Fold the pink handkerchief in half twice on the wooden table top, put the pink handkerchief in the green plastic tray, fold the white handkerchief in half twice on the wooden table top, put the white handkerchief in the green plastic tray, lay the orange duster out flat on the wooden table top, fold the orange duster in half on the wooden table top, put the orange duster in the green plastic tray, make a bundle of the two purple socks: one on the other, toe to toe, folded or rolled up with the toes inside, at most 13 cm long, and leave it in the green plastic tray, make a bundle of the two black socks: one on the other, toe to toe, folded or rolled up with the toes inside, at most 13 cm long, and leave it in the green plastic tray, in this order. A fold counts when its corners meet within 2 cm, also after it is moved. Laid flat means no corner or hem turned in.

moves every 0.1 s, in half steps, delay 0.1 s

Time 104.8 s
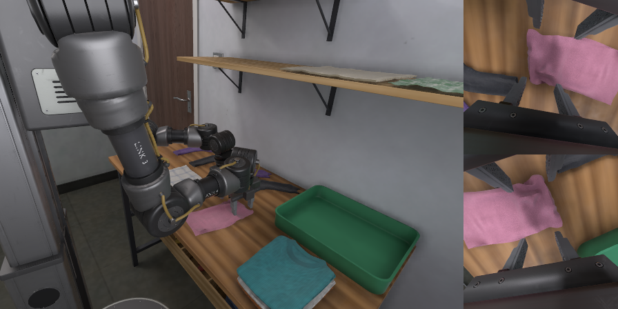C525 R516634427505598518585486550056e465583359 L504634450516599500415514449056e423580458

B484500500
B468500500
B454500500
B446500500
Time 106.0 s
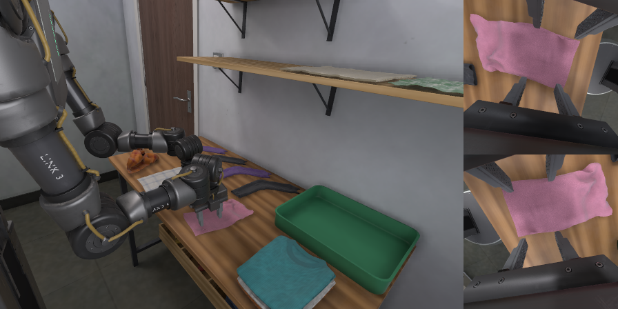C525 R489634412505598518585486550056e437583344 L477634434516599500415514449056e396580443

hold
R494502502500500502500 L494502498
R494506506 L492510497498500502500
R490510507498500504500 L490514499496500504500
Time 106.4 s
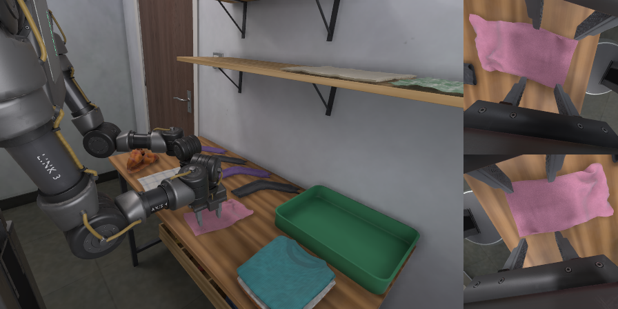C525 R488634412505598518585487550056e437583344 L476634434516599500415514449056e396580443

R488510507498500506497 L488514497496500506497
R484514507497498508500 L484516495494500506500
R486516507497498508500 L484520495494500506497
R488520505497498508500 L488522497494500506500
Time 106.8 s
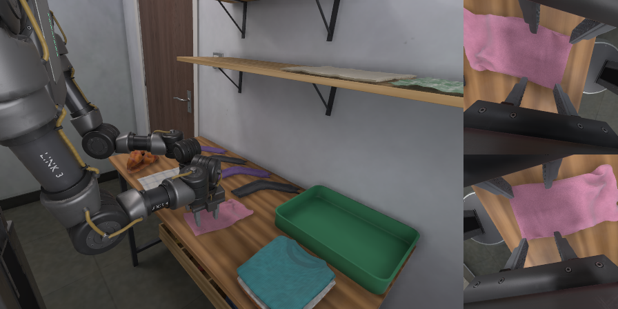C525 R485637413500599516585491551053e437583346 L473638433513599496414509449053e395580441

R494522506497500510500 L494522498494500508500
R496524502497500508500 L498522498494500508500
R498524500498500506500 L500520500496500506500
R500522498498500504500 L500518502498500504500
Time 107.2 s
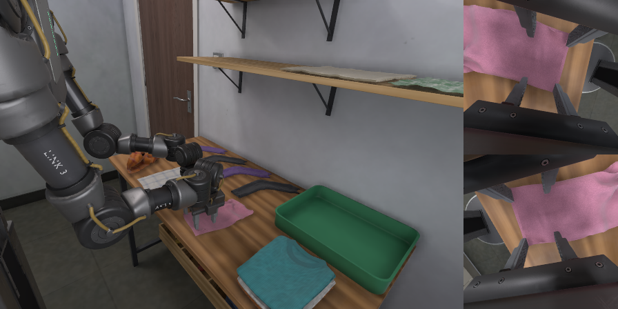C525 R484642414494599514586498552053e438582349 L472643433507599491414502449053e397579441

R500518500498500504500e520496503 L498516500
R500514500 L498516500500500502500
R500512500 L500514500
R500506500500500500497
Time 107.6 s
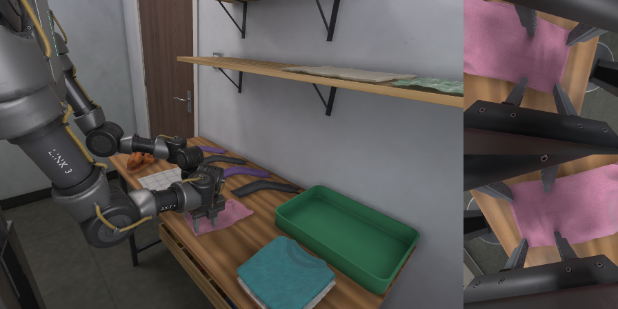C525 R484645414493599513586500552053e441581349 L472646433506599491414500449053e398579443

R500502500500500500496 L500502500500500500497
R500502500500500500509 L500502500500500500490
L500502500500500500490
L500502500500498500505
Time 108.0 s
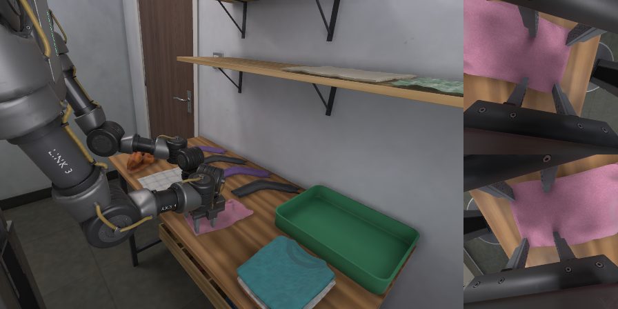C525 R484645414493599513586500552051e441581349 L472646433506599491414500449043e398579443

L500502500500500498510
L500502500500500498500
hold
hold
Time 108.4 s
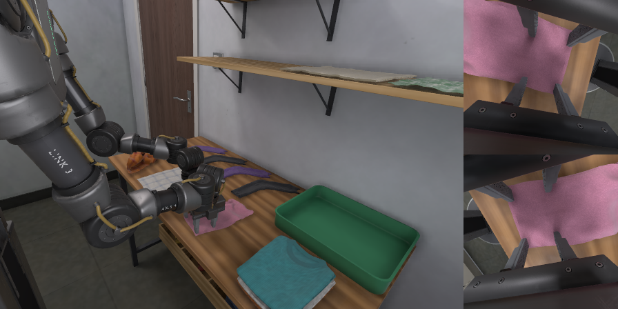C525 R484645414493599513586500552052e441581349 L472646433506599491414501448053e398579443

hold
R500498500 L500498500
R500494500 L500494500
R502490500 L500492500500500500500
R502490502 L502490500
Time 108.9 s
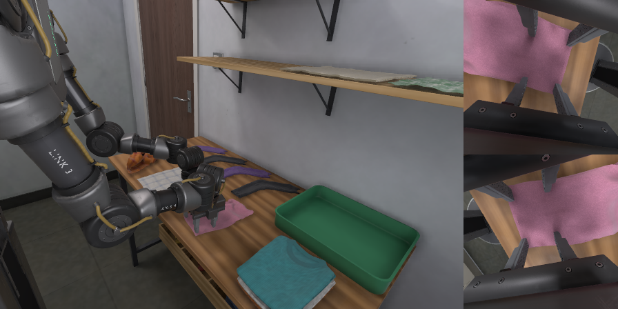C525 R484645414493599513586500552052e441582349 L472645433506599491414500448053e398579443

R506494504
R512498507 L504498502
R510504507 L502504502
R504508502 L502508502
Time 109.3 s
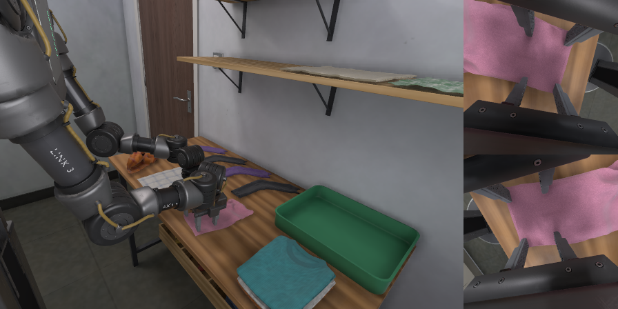C525 R486644415493599513586499552052e442581350 L473644433506599491414500448053e398579442

R500510500 L500510500
R500510498 L500510500
hold
R500504500 L498504500500500500497
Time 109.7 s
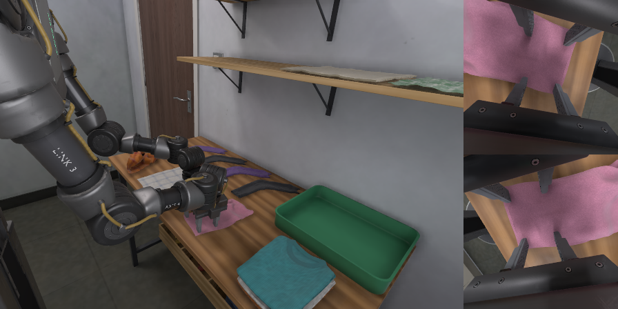C525 R486645415493599513586499552052e443581350 L473646433506599491414501448053e398578444

L500504500500500500490
L500504500500500500490
L500504500500500500508
hold
